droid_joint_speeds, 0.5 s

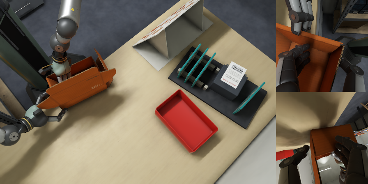R joints 24 84 -94 98 12 38 -39, 319 -345 879, 36 78 -52, -83 52 20, 73, tips 0 -45 145, 23 44 146, 0 46 146, -23 44 147. L joints 55 -7 -97 79 -58 -18 127, 287 -236 859, -20 -38 -90, -80 60 -8, 66, tips 0 43 145, 23 -41 146, 0 -41 146, -23 -41 146. Torso joints 872. Base. Camera 734 -577 1838, -7 34 -94, 98 19 -1

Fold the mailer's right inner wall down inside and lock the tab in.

[0.04, 0.04, 0.03, 0.01, -0.11, 0.15, 0.09, 0.61, 0.000, 0.036, -0.004, 0.000, -0.022, -0.001, 0.000, -0.007, -0.004, 0.000, -0.025, -0.002, 0.02, -0.09, 0.03, -0.14, -0.15, 0.12, 0.05, 0.58, 0.000, -0.022, -0.003, 0.000, 0.014, -0.001, 0.000, 0.012, 0.000, 0.000, 0.011, 0.000, 0.001, 0.000, 0.000, 0.000]
